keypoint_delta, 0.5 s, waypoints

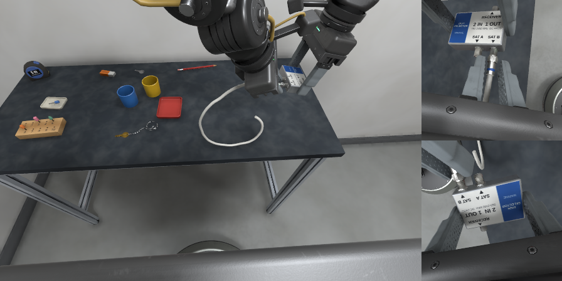R 201 298 381, -21 98 -2, -5 1 100, 74. L 144 291 350, 55 77 33, -2 41 -91, 18. Camera 1342, 0 82 57, 100 0 0

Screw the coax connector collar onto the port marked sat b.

R499499500501500510502500491 L495510589521441331507519321
